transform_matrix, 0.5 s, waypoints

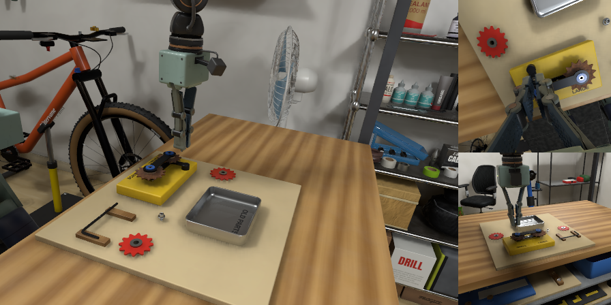R 545 170 107, 0 0 -100, -9 -100 0, 6. Base. Camera 825 -412 372, -26 88 -41, 94 33 10
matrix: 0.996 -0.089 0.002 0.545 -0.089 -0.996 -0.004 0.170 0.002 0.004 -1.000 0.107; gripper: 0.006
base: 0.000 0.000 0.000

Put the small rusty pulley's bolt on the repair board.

matrix: 0.805 -0.593 0.006 0.603 -0.593 -0.805 -0.005 0.165 0.008 0.001 -1.000 0.065; gripper: 0.000
